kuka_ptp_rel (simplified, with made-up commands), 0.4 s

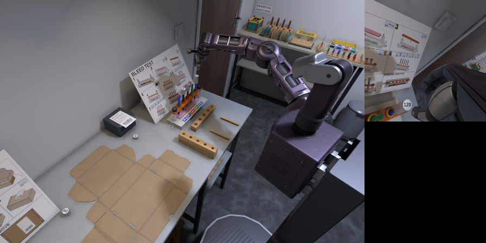R joints 115 19 -122 55 -92 71 -111, 679 -180 255, 0 0 -100, 83 -56 0, 30, tips 12 18 105, 20 61 105, 5 61 105, -8 34 55, -18 32 50. Torso joints 711. Base. Camera -57 574 843, 54 -49 -69, -65 -76 3

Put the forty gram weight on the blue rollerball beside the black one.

PTP_REL {A1 0.06, A2 -0.75, A3 0.00, A4 -0.21, A5 0.00, A6 0.39, A7 0.35}
SET_base({forward -1.0, left 22.7, turn_left 2.20})
